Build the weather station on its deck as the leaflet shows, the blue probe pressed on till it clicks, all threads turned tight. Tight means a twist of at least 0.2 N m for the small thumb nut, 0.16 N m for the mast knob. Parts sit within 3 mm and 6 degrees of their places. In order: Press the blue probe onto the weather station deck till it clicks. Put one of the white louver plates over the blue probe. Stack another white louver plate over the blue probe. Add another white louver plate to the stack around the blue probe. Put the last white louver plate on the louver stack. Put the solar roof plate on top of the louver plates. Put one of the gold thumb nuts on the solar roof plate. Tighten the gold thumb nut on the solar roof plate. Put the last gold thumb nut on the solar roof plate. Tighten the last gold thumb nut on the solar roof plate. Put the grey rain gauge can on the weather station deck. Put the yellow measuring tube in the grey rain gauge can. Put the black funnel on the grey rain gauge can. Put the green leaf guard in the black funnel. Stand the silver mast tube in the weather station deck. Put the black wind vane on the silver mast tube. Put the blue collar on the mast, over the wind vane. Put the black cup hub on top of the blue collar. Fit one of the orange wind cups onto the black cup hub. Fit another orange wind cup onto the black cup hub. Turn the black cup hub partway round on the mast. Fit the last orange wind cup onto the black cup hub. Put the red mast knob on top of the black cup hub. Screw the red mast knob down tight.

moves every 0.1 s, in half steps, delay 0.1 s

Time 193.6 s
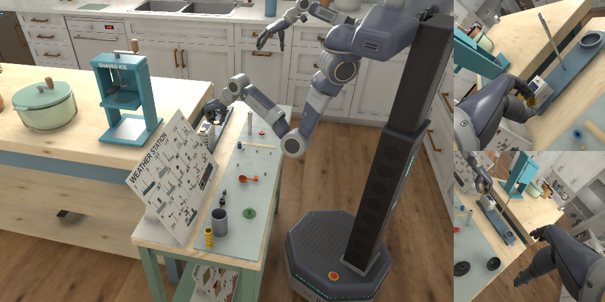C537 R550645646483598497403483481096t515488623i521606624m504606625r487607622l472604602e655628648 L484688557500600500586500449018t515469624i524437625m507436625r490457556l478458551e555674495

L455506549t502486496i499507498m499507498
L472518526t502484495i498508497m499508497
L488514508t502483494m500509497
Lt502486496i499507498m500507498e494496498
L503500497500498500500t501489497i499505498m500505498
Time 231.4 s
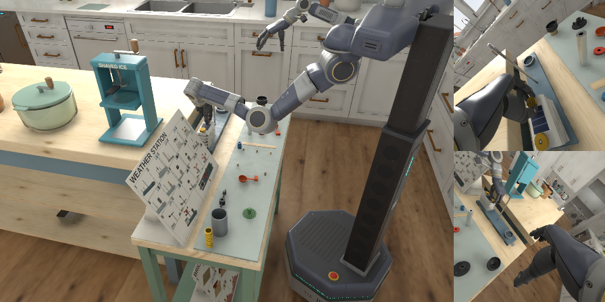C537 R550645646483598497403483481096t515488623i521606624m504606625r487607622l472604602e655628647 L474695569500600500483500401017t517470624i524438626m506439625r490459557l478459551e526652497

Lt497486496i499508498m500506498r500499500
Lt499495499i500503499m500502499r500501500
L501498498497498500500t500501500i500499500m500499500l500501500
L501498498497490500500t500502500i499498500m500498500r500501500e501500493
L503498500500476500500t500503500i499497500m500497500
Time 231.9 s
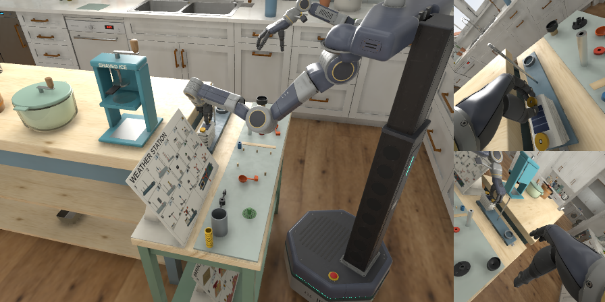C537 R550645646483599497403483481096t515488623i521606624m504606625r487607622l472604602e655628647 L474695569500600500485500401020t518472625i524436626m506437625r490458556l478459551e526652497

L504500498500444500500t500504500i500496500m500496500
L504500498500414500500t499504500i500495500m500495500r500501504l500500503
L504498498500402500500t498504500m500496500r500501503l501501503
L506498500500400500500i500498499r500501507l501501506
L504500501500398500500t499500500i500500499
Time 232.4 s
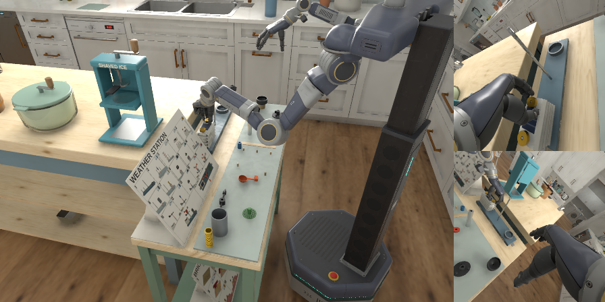C537 R550645646483599497403483481096t515488623i521606624m504606625r487607622l472604602e655628648 L474695569500600500549500413031t516477625i524430626m506431625r490460560l478460554e536662492

L502500501499398502500t499499500l501501504
L502500501499398502500r500500502l500500502e507508543
L503500500499398502500r500500502
L501500498499396502500l500500501
L501500498500396500500
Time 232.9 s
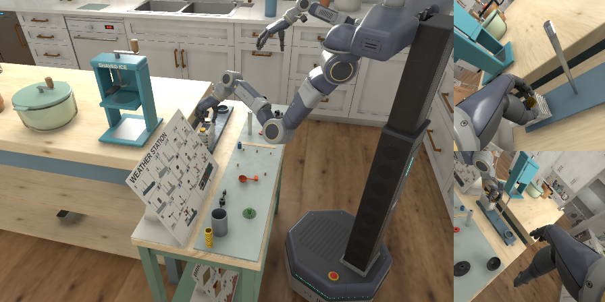C537 R550645646483599497403483481096t515488623i521606624m504606625r487607622l472604602e655628648 L474695569500600500600500491031t515476625i524431625m506431625r490460566l478461559e542667500

L500500500498398499500
L503500500498398499500e467452590
L503500500497398500500
L503498500498404499500
L506498500500440500500
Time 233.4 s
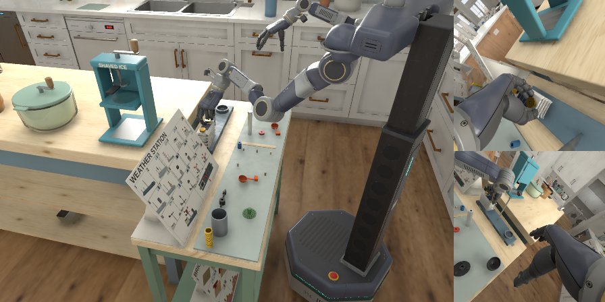C537 R550645646483599497403483481096t515488623i521606624m504606625r487607622l472604602e655628647 L474695570499600499565501576031t515477625i524431625m506431625r490460566l478461559e535657523

hold
L501498496500498500500
hold
hold
Lt500495500i500503500m500504500
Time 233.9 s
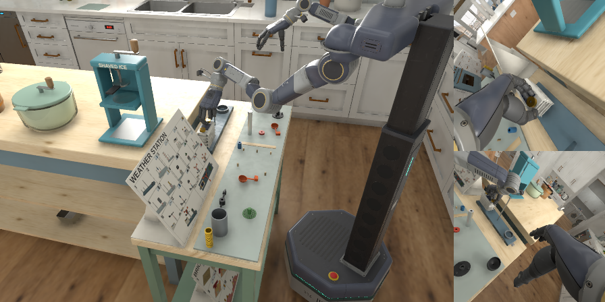C537 R550645646483598497403483481096t515488623i521606624m504606625r487607622l472604602e655628647 L474695570499600499550501586031t515477625i524431625m506431625r490460566l478461559e534652530

L501500498500502500500t500494500i500510500m500505500
L500498497500510500500m500505500
L501498496500522500500t500495500i500505500m500505500
L501500498500554500500t500500499i500498500m500505500
L501500498500588500500t500495498i499504499m500501499e514548420
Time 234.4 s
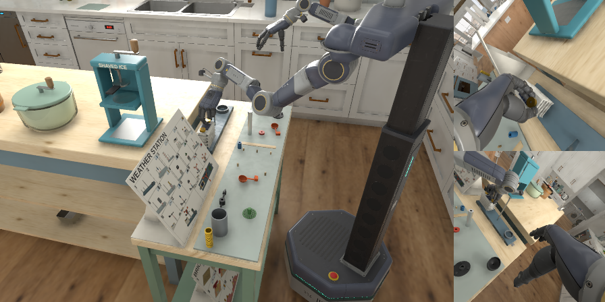C537 R550645646483598497403483481096t515488623i521606624m504606625r487607622l472604602e655628647 L474695570500600499562501579020t515472625i524437626m506436626r490460566l478461559e534654528

L503500497500604500500t501487497i499508498m500504498r500499498l500500498
L501500498501606498500t501480494i498512496m500506496r500500497l501500497
L501500498501606498500t501482494r500500497
L501500498500606500500t501481494i498512496m500507497r500500497l501499497e522520426
L501500498500606500500t501483495i499511497m500506498r500500497
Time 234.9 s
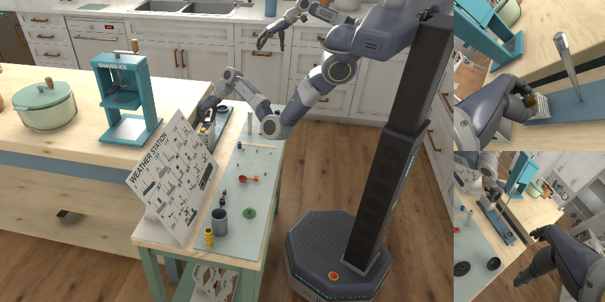C537 R550645646483598497403483481096t515488623i521606624m504606625r487607622l472604602e655628647 L474695569500600500600500494017t515470624i523437625m506438624r490460563l479461557e541666506

L501500498500606500500t501485495i499510497m500505498r500500497l500500498
L501500498500606500500t501483495i498511497r500500497l500500498
L501500498500606500500t501481494m500506497l500500498
L501500498500606500500i498512496r500499497l500499498
L501500498500608500500l500499498
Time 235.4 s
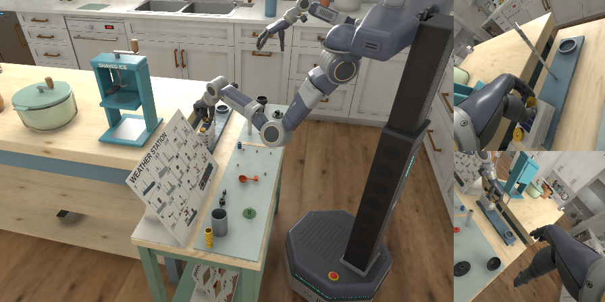C537 R550645646483598497403483481096t515488623i521606624m504606625r487607622l472604602e655628647 L474695569500600499550499413017t515470624i524437626m506438624r490460559l479460553e539664492

L501500498500608500500
L501500498501600498500r499499499l500499499
L500498500501562498500
L503498500500524500500
Lt499482494m500506498r500498499
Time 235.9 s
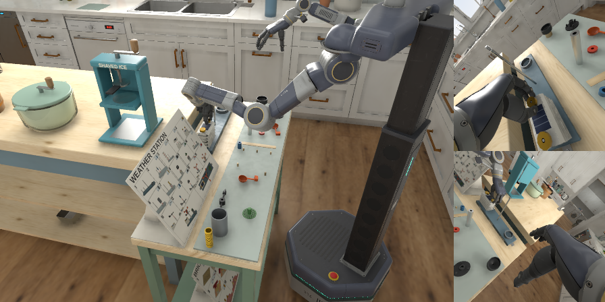C537 R550645646483598497403483481096t515488623i521606624m504606625r487607622l472604602e655628647 L474695569500600500475500403017t517470624i524437626m506438624r490459557l478458551e524650498

hold
hold
Lt499488497i498509497m500504499
hold
L504498501
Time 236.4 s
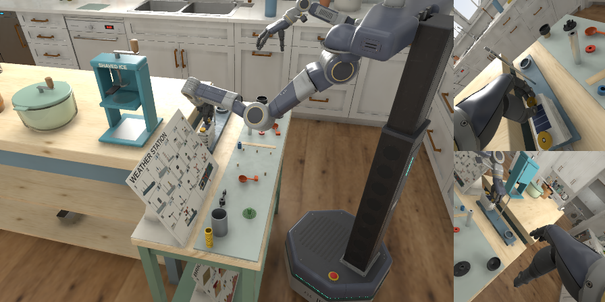C537 R550645646483599497403483481096t515488623i521606624m504606625r487607622l472604602e655628647 L474695569500600500474500403017t515470624i524437626m506438625r490457556l478458551e524650498

Lt499487496
hold
hold
L503498500500498500500t500490497i499506498m500502499
L503498500500496500500t500497499i500502499m500501499
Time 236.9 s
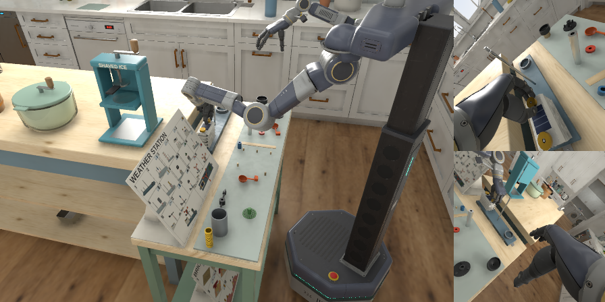C537 R550645646483599497403483481096t515488623i521606624m504606625r487607622l472604602e655628647 L474695569500600500474500403018t515471624i524438625m506438625r490457556l478458551e524650498

L503498500500490500500t500501500i500499500m500499500e501502490
L503498497500476500500t500502500i500498500m500498500
L503498497500444500500t501503500i500496500m500496500
L504500498500412500500t501504500i500495500m500496500
L504498498502400501500i500495500m500495500r500502504l501502502
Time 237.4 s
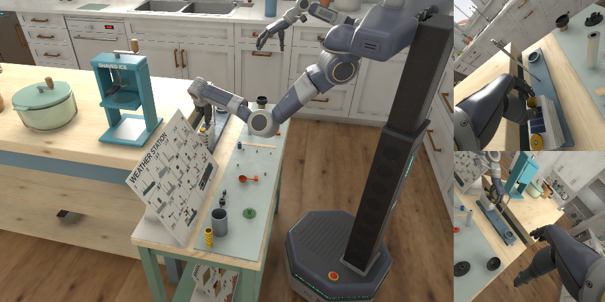C537 R550645646483599497403483481096t515488623i521606624m504606625r487607622l472604602e655628648 L474695569500600499506499400024t515474624i524435625m506435625r490457556l478458551e528654494

L503498500502398501500t501503500l501502505
L502498501500400500500t500501500r500502507l500501504
L503500503500400500500r500500504l500501503
L503500500500398500500t500499500r500500504l500500502
L503500500500396500500r500500502e501500551
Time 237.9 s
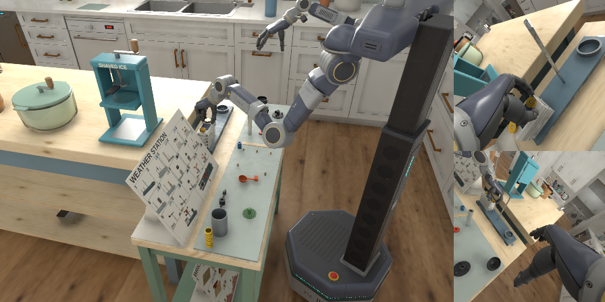C537 R550645646483599497403483481096t515488623i521606624m504606625r487607622l472604602e655628648 L474695569500600500585500447031t515477624i524430625m506431625r490459563l478461556e541666494

L501500498499394502500r500500502l500500502
L501500498499394502500r500500502
L500500500500394500500l500500502
L500500500498394499500e464454593
L503498500498394499500l501500501
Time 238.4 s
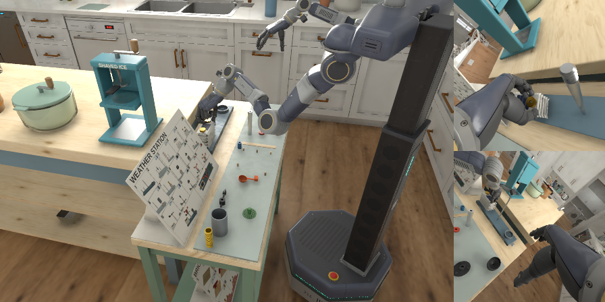C537 R550645646483599497403483481096t515488623i521606624m504606625r487607622l472604602e655628647 L474695570499600501591500541031t515476624i524430625m506431625r490459566l478461559e539664511

L504498498498396499500
L506498500498430499500i499500500
L504498498500472500500i499500500
hold
hold
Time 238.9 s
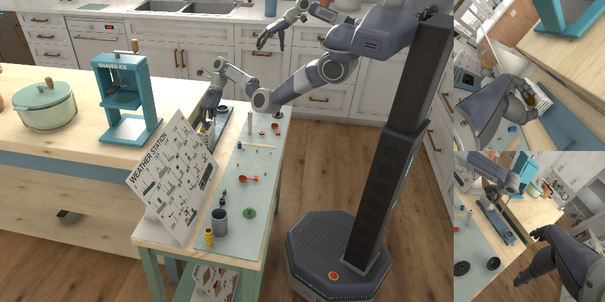C537 R550645647483598497403483481096t515488623i521606624m504606625r487607622l472604602e655628647 L474695570499600500550501587031t515476624i523430625m506431625r490459566l479461559e534652530

L501500498
hold
Lt500494500i500506500m500506500
L501498498500502500500t500499500i500501500m500500501
L500500497500506500500t500493498i500503499m500503499r500500499l500500499
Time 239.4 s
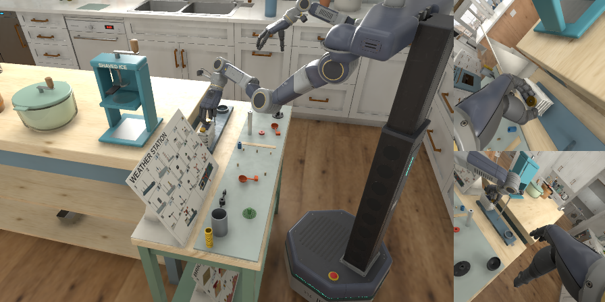C537 R550645646483598497403483481096t515488623i521606624m504606625r487607622l472604602e655628647 L474695570499600500550501586025t515473624i523433625m506433625r490459566l479461559e534652530

L500500497500512500500t501487496i499506498m500505497r500500497l500500497
L501498498500530500500t502481495i499510498m499509497
L501498498500566500500r500500497l501500497
L501498496500596500500t501486496r500500497l501499498e515548412
L501498496500608500500t500484495i499508498m500509497l501499498
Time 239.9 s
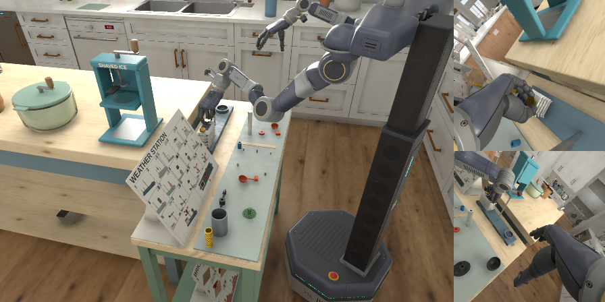C537 R550645647483598497403483481096t515488623i521606624m504606625r487607622l472604602e655628647 L474695570500600499578501562017t516468623i523436625m505435624r490459562l479461556e535657523

L501498496500608500500r500500497l500500498
L501498498500608500500i499509497l500500498e524528420
L501498498500610500500r500499497l500500498
L501498498501610498500
L501498498500608500500e488488450
